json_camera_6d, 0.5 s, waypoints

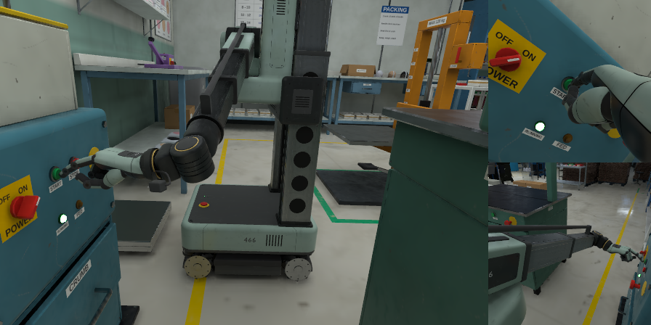R -315 60 612, -66 68 33, -73 -68 -7, 0, tips 32 78 95, 29 109 122, 6 40 64, -10 38 59. Camera 851, 4 -96 -29
{"arm": {"position": [-0.315, 0.060, 0.612], "rotation": [-0.174, 0.283, -0.943, -0.733, -0.677, -0.068], "gripper": 0.000, "thumb": [0.032, 0.078, 0.095], "index": [0.029, 0.109, 0.122], "middle": [0.006, 0.040, 0.064], "ring": [-0.010, 0.038, 0.059]}}

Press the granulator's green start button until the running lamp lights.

{"arm": {"position": [-0.298, 0.059, 0.612], "rotation": [-0.174, 0.283, -0.943, -0.734, -0.675, -0.068], "gripper": 0.000, "thumb": [0.032, 0.078, 0.095], "index": [0.030, 0.115, 0.120], "middle": [0.006, 0.040, 0.064], "ring": [-0.010, 0.038, 0.059]}}
